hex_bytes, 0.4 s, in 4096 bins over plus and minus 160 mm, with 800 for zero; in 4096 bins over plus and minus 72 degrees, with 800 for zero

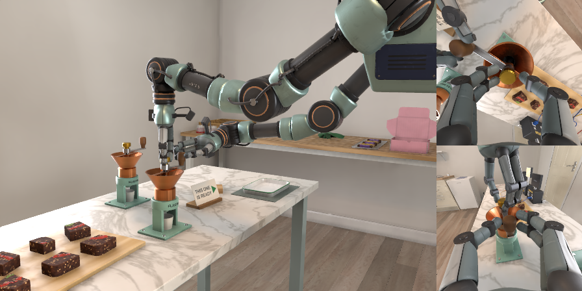R -100 216 1156, -63 17 -76, -77 0 63, 24, tips 0 -21 145, 12 19 147, -12 20 146. L -144 211 1077, 0 100 0, 4 0 -100, 33, tips 0 26 145, 12 -25 147, -12 -24 146. Base. Camera 422, 0 16 99, 100 -1 0

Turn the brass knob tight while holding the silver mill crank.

800800800800800800D038008008008008008008008008008147FA80180180126BBDB800800800800800800800800800800800800
